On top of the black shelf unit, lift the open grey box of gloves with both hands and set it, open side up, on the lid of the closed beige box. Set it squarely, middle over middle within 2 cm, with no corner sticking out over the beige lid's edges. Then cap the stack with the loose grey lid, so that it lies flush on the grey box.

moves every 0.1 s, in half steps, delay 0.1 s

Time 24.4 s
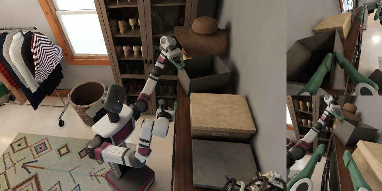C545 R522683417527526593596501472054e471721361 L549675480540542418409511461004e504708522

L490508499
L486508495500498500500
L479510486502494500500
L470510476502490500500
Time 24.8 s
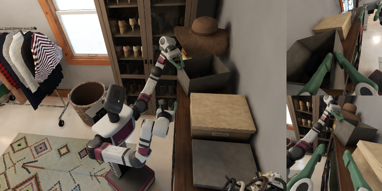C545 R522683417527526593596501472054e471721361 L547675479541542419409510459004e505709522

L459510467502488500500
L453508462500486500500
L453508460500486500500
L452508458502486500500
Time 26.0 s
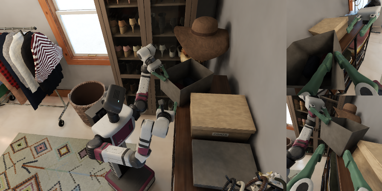C545 R521683417527526593596501472054e471721361 L521675455559541431422508438004e486705527

L465504493500514500500
L471504494500512500500
L482504495502508502500
L488502499
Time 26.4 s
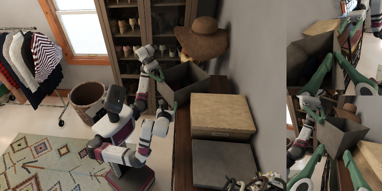C545 R522683417527526593596501472054e471721361 L514675454553542426417508445003e485705527

hold
hold
R497502508
R501500516502500498500
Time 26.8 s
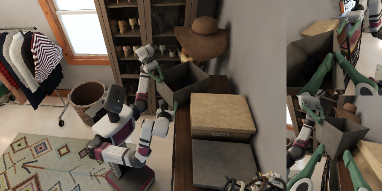C545 R522683417527526593596501472054e471721360 L514675453552542426416507446003e484704527

R511498531506500498500 L496502502500500500500
R519498543508500497500
R520500545508500497500 L496500502500500502500
R515500541506502498500
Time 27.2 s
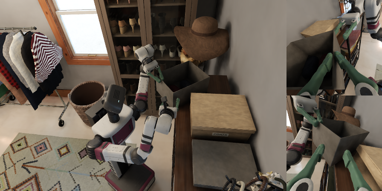C545 R526682424527522594596500473054e473721365 L514675453552542426416507446003e484704527

R507502532
R500502522
R497504514500500500500
R495504508
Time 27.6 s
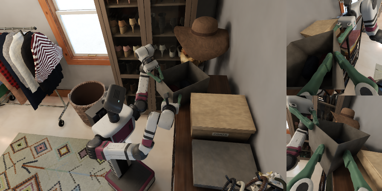C545 R529682430528519594596500472054e474721370 L514675453551543426416506446003e484704527

hold
hold
R492504505500500500474
hold
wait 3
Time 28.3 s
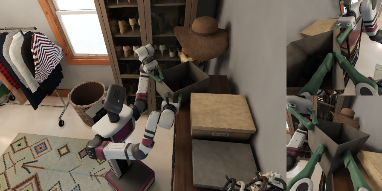C545 R529681430528519594596500472053e474721371 L514675453551543426416506446003e484704527

hold
hold
hold
hold
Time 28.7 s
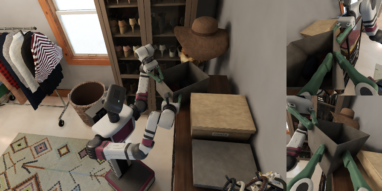C545 R529681430528519594596500472050e474721371 L514675453551543426416506446003e484704527

hold
R490502503 L498498502
R490492503e496478494 L498490502e511478491
R490480505e496464494 L496476502e513464491
R488466505e496452496 L494464500e511452491
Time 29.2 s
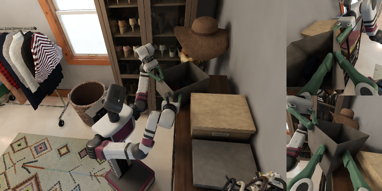C545 R529680430528519594596501472048e474720371 L514673453551543426416505445003e483703527

R488458505e494442496 L494454500e505444488
R488452505e492434497 L494448500e499440486
R488456505e494440496 L494454500e503444488
R488462505e496448496 L494460502e511448489
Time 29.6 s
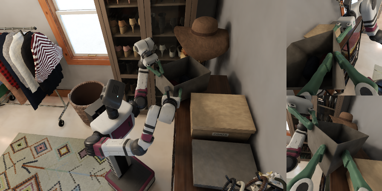C545 R529669430527519594596501472047e474709371 L514662453551543426416505445004e482693527

R490464505e496452496 L496462502e513450491
R493466507e496450496 L498462502e511448489
R490468505e498454496 L496464500e511450489
R488468505e498454496 L494464500e513450491
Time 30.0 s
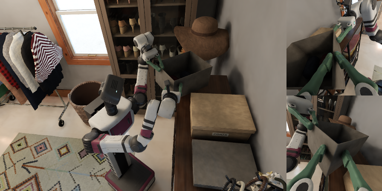C545 R530660430528519594596501472046e474700371 L514654453551543426416505445004e482684527

R488464505e496450496 L494460500e513448489
R488462505e496448496 L494460500e511446489
R488462505e496448496 L494460500e511446489
R489464507e496448496 L494460500e511446489
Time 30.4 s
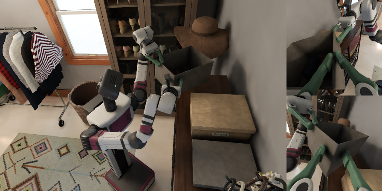C545 R529651430528519594596501472046e474691371 L514645453551543426417505445004e482675527

R489468507e498452496 L494464502e515450491
R491476507e500464494 L496472502e523456492
R490488505e500474494 L496484500e523468492
hold
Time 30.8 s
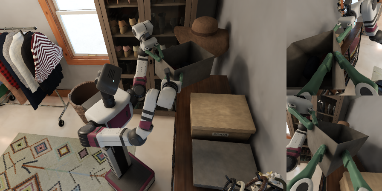C545 R529644430528519594596501472046e474684371 L514637453551543426417505445004e483667527

hold
hold
hold
hold
R487504507 L492500501
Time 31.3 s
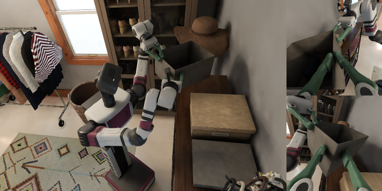C545 R530644430528519594596501472046e475683371 L514637453551543426416505445004e484666527

R485506507 L490502499
R480508502 L483506493
R474512496 L477508488500502498500
R467514491 L472512482500504498500
